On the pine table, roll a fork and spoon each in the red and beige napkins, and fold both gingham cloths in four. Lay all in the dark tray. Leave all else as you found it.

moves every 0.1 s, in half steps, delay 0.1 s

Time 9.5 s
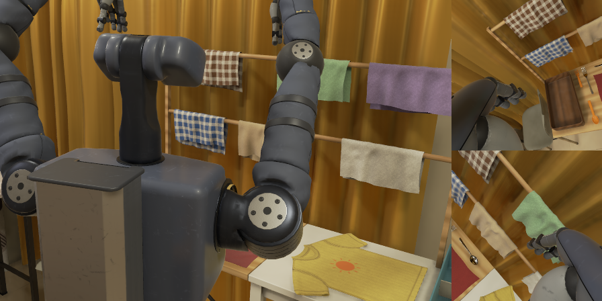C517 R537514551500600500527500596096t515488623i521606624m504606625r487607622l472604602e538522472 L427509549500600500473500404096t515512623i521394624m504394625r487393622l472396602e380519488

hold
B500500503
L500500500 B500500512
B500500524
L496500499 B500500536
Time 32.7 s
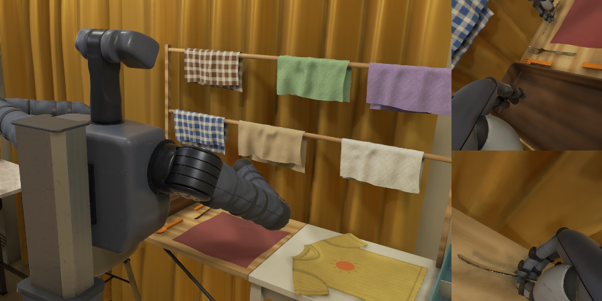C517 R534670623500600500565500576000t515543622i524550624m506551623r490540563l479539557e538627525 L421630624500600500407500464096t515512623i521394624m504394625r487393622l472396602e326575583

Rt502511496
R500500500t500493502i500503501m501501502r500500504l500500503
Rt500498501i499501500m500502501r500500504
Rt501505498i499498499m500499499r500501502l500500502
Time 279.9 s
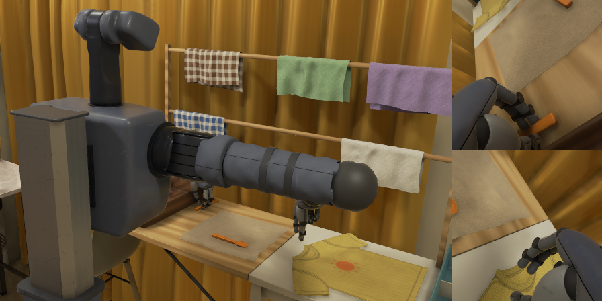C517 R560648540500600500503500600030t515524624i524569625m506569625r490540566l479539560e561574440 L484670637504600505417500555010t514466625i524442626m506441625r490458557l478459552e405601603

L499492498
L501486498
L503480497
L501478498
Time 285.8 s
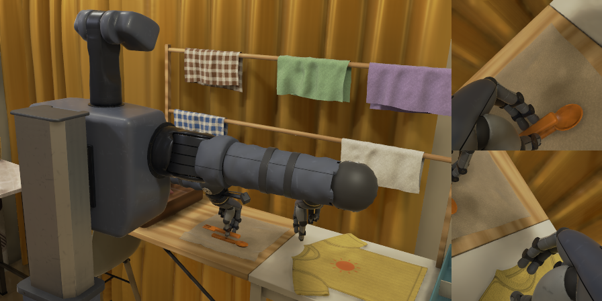C517 R560648540500600500503500600030t515524624i524569625m506569625r490540566l479539560e561574440 L510663570495600503447500415010t516466625i524441626m506441625r490457556l478458551e429612588

L500510500
L498506501
L498504501
hold
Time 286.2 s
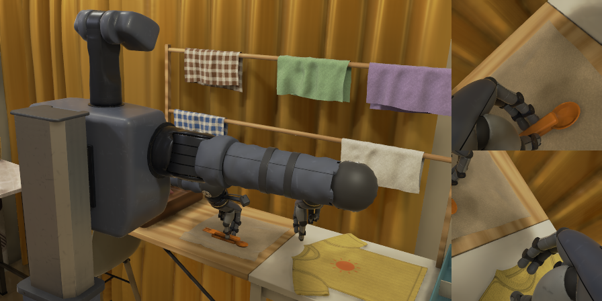C517 R560648540500600500503500600030t515524624i524569625m506569625r490540566l479539560e561574440 L510666570495600502447499415010t516466625i524441626m506441625r490457556l478458551e428614587

hold
Lt501490497i498506498m500503499
Lt500497499i499502499m500501499
Lt500501500i500499500m500499500
Lt501502500i501498500m500498500
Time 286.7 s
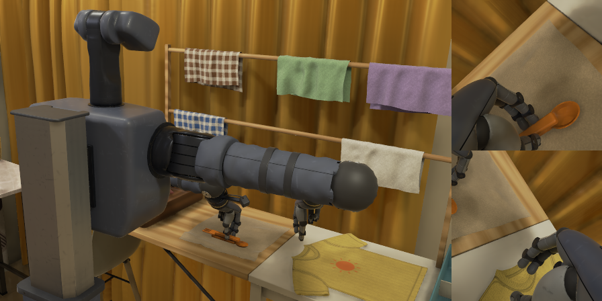C517 R560648540500600500503500600030t515524624i524569625m506569625r490540566l479539560e561574440 L510666570495600502447499415011t515466625i524441626m507441625r490457556l478458551e428614587

Lt501503500i500497500m500497500
Lt501504500i500496500m500496500
Lt500505500i500494500m500495500r500502504l501502502
Lt499503499r500501503l500501503
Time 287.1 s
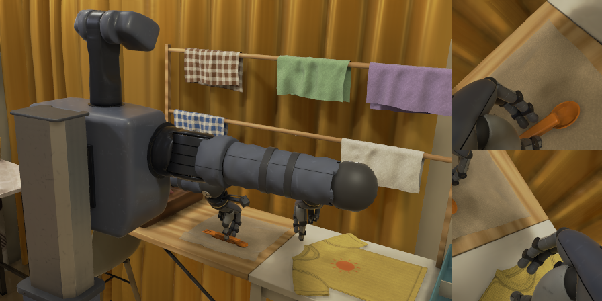C517 R560648540500600500503500600030t515524624i524569625m506569625r490540566l479539560e561574440 L510666570495600502447499415017t516470625i524438626m507438625r490457556l478458551e428614587

Li500498499r500502507l501502506
Lr500500504
Lr500500504l500500503
Lr500500502l500500502
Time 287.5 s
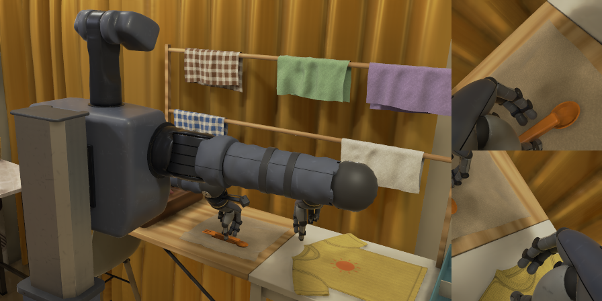C517 R560648540500600500503500600030t515524624i524569625m506569625r490540566l479539560e561574440 L510666570495600502447499415024t515473624i524434625m507434625r490459562l479460557e428614587

Lr500500502l500500502
hold
Lr500501502
hold
R498500501 L500496500
L500490500
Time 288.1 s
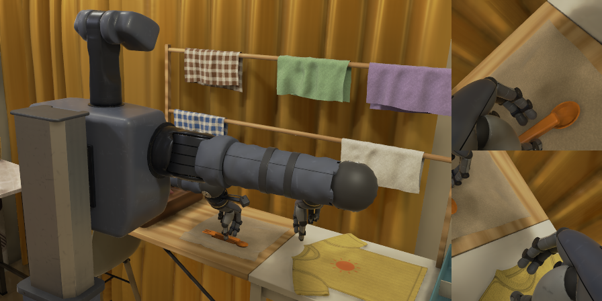C517 R560648540500600500503500600030t515524624i524569625m506569625r490540566l479539560e561574440 L510666570495600502447499415024t515473624i524434625m507434625r490460566l479460559e428614587

R496500501500502500500 L500484500
R494502500 L498480501499500498500
R492504500500502500500 L496476501
R492502500500502500500 L496478501
